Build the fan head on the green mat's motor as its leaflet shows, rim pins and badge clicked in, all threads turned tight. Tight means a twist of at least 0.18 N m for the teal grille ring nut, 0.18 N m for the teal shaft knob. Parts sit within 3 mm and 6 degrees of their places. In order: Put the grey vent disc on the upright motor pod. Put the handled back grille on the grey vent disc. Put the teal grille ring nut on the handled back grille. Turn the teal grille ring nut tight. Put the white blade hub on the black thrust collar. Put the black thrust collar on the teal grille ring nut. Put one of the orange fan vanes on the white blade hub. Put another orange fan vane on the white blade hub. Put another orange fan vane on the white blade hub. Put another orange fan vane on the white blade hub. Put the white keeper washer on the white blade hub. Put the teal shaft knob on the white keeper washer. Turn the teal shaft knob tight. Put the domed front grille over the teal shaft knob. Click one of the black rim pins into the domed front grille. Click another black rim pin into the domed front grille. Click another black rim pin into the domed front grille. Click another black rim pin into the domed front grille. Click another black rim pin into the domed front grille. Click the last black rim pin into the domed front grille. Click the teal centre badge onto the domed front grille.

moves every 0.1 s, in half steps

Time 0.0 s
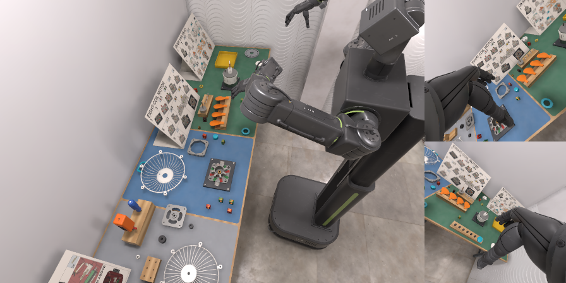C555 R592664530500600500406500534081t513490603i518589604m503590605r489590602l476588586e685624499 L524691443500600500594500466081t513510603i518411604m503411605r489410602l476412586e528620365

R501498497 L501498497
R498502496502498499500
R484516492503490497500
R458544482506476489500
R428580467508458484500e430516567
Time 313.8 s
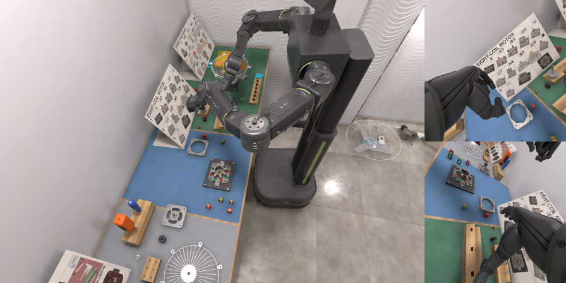C555 R499736482501600501428501431081t512469589i518610590m503611591r490611588l474605570e543677569 L468704439504599513595500469012t514478590i515444592m505463562r492466555l482466549e525650360

R486526375500478500500e427530403
R491520398498480502500
R494514424498486502500
R497508456498492502500
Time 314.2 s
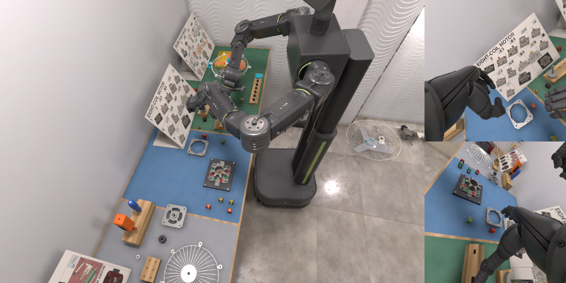C555 R497740465500600501436501423081t512469589i518610590m503611591r490611588l474605570e533682555 L468704439504599513595500469012t514478590i515444592m505463562r492466555l482466549e525650360

hold
hold
hold
hold
hold
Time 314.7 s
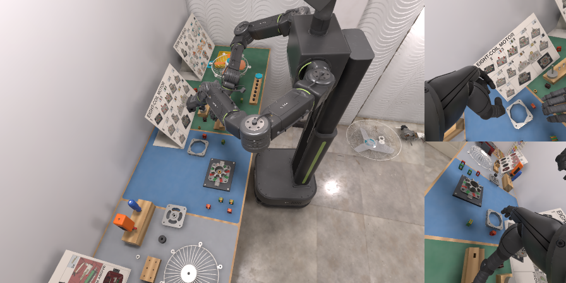C555 R497740463500600501436500423081t512469589i518610590m503611591r490611588l474605570e532683553 L468704439504599513595500469012t514478590i515444592m505463562r492466555l482466549e526650360

hold
hold
R502498504
hold
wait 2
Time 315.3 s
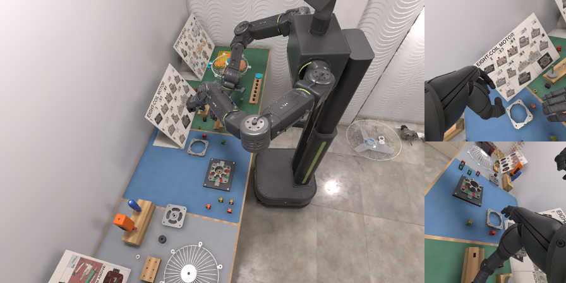C555 R497740463500600501436500423081t512469589i518610590m503611591r490611588l474605570e532683553 L468704439504599513595500468012t514478590i515444592m505463562r492466555l482466549e526650360

hold
B500504500
B501511500
R502500498 B502521500
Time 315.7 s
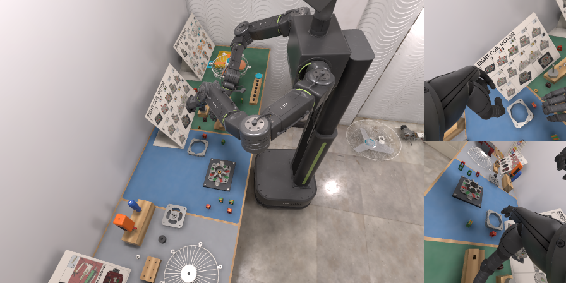C555 R497740461500600500436500423081t512469589i518610590m503611591r490611588l474605570e532683551 L468704437504599513595500468012t514478590i515444592m505463562r492466555l482466549e525650358

B503530500
B504539500
B504546500
B504552500
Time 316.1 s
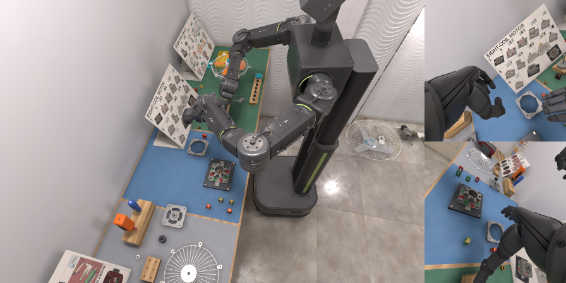C555 R494740443500600501436500423081t512469589i518610590m503611591r490611588l474605570e529683535 L464704419504599513595500469012t514478590i515444592m505463562r492466555l482466549e523650342

B505557500
B506560500
B506562500
B505562501
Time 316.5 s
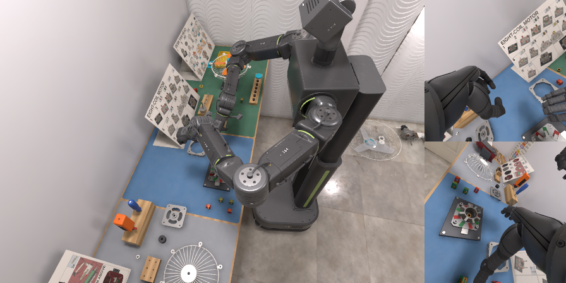C555 R490740417500600501436500423081t512469589i518610590m503611591r490611588l474605570e525683510 L460704393504599513595500469012t514478590i515444592m505463562r492466555l482466549e518650317

B505561501
B505558500
B505554500
B505549500
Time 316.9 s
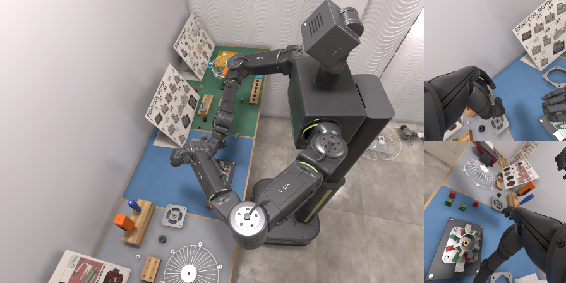C555 R486740392500600501437501423081t512469589i518610590m503611591r490611588l474605570e521683485 L457704368504599514595500469012t514478590i515444592m505463562r492466555l482466549e515650292

B504542500
B503534500
B502525500
B501516500
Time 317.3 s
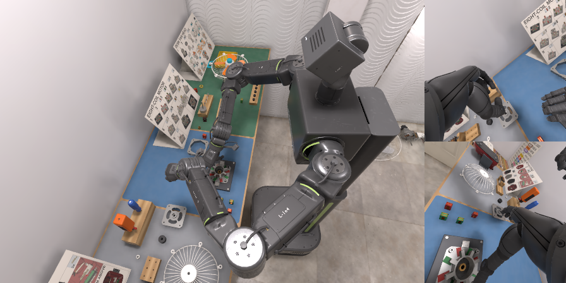C555 R484740378500600501436501423081t512469589i518610590m503611591r490611588l474605570e519683470 L454704354504599514595500469012t514478590i515444592m505463562r492466555l482466549e512650277

B501507500
B501506500
B503512501
B506522501
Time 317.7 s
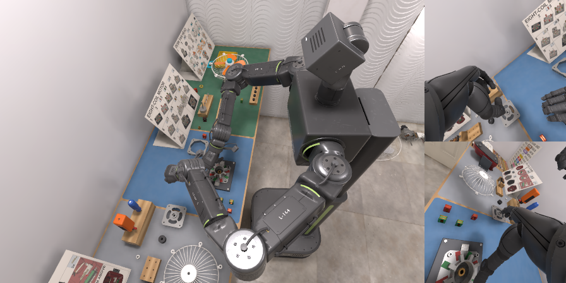C555 R483740376500600500437500423081t512469589i518610590m503611591r490611588l474605570e518683465 L454704352504599513595500469012t514478590i515444592m505463562r492466555l482466549e511650273

B508532501
B510540501
B511547501
B513553501
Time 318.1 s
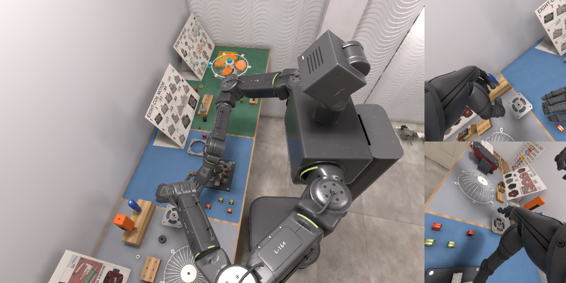C555 R477740356500600501437500422081t512469589i518610590m503611591r490611588l474605570e512683449 L448704332504599513595500469012t514478590i515444592m505463562r492466555l482466549e507650256

B514557501
B515560501
B515562501
B515562501
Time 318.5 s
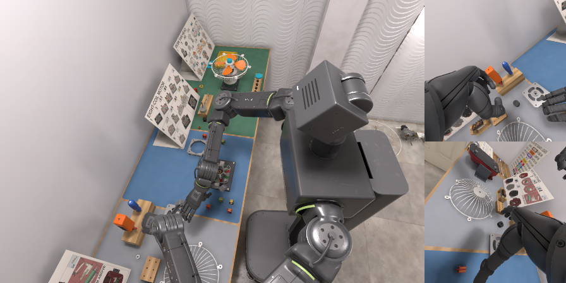C555 R469740330500600501437500422081t512469589i518610590m503611591r490611588l474605570e504683423 L440704306504599513595500469012t514478590i515444592m505463562r492466555l482466549e499650231

B515560502
B514557502
B513553501
B512547501
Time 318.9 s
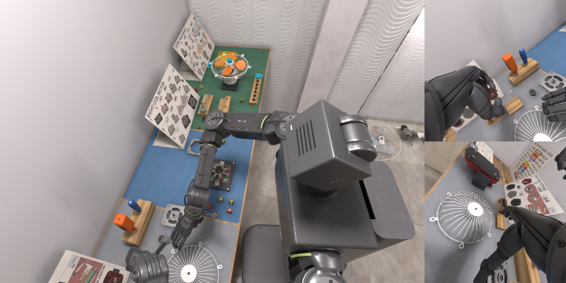C555 R461740306500600501437501422081t512469589i518610590m503611591r490611588l474605570e496683399 L432704281504599514595500470012t514478590i515444592m505463562r492466555l482466549e492650206

B510540501
B508532501
B505523500
B503514500
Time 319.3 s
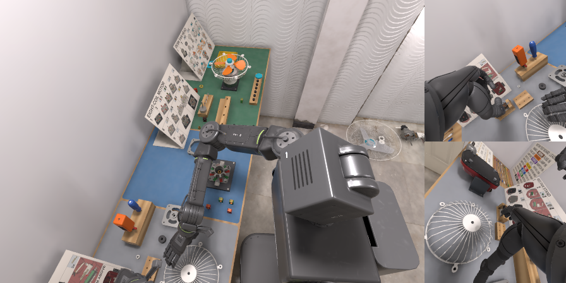C555 R458740294500600501438501422081t512469589i518610590m503611591r490611588l474605570e491683385 L429704269504599514595500470012t514478590i515444592m505463562r492466555l482466549e488650192

hold
hold
hold
hold
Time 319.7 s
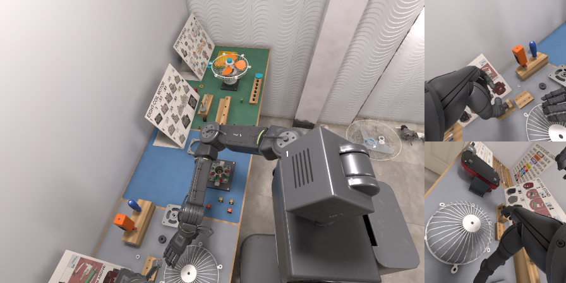C555 R458740293500600500438500422081t512469589i518610590m503611591r490611588l474605570e491683383 L429704269504599513595500470012t514478590i515444592m505463562r492466555l482466549e487650190

hold
hold
hold
hold
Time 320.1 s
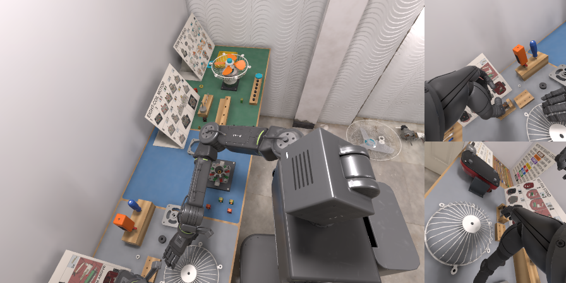C555 R457740293500600501438501422081t512469589i518610590m503611591r490611588l474605570e491683383 L428704268504599514595500470012t514478590i515444592m505463562r492466555l482466549e487650190

hold
R503506486
R501516466
R500532440
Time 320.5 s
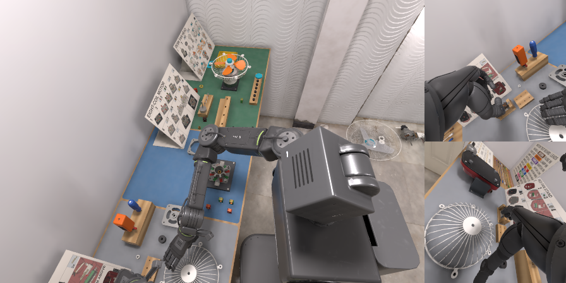C555 R457742290500600501438500422081t512469589i518610590m503611591r490611588l474605570e490684381 L429704268504599513595500470012t514478590i515444592m505463562r492466555l482466549e487650190

R499544426498498500500
R501558430
R503570443
R503576466
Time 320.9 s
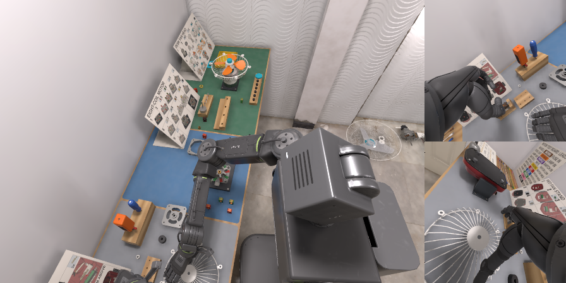C555 R457752278501600500438500421081t513469589i518610590m503611591r490611588l474605570e489691369 L428704268504599514595500470012t514478590i515444592m505463562r492466555l482466549e487650190

R503576486e511534467
R502564498
R502550502
R502530502
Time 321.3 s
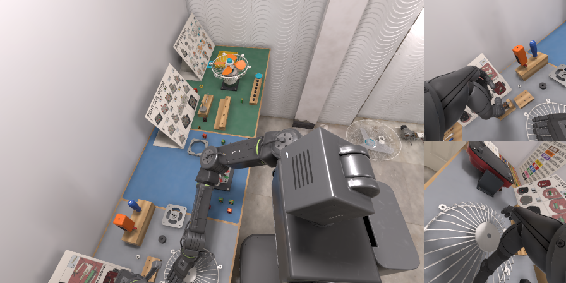C555 R457762277500600500438500421081t513469589i518610590m503611591r490611588l474605570e491696365 L429704268504599513595500470012t514478590i515444592m505463562r492466555l482466549e487650190

hold
hold
hold
hold
R502508502
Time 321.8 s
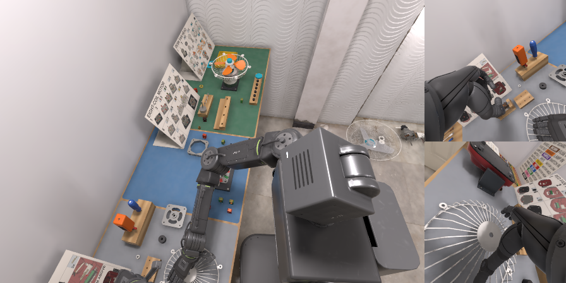C555 R457764277500600500438500421081t513469589i518610590m503611591r490611588l474605570e491697364 L429704268504599514595500470012t514478590i515444592m505463562r492466555l482466549e487650190

R502518502
R502524502
R502524502
R502520500
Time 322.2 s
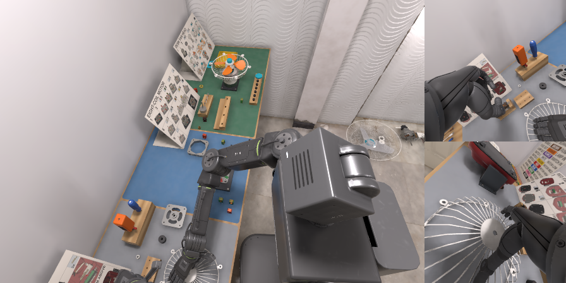C555 R457768277500600500438500421081t513469589i518610590m504611591r490611588l474605570e492698363 L429704268504599514595500470012t514478590i515444592m505463562r492466555l482466549e487650190

R502518502
hold
hold
hold
Rt500503503i501496503m499496503r499496503l501498502
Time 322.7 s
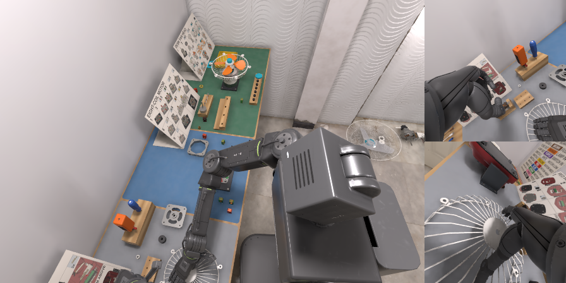C555 R457770277500600499439499421081t512468589i517611589m504612590r490612587l474605570e493699363 L429704268504599514595500470012t514478590i515444592m505463562r492466555l482466549e487650190

Rt500505505i501494505m499494505r499494505l502497504
hold
Ri501494504m499494504r499494504
Ri501493505m499493504r499493505l501496504
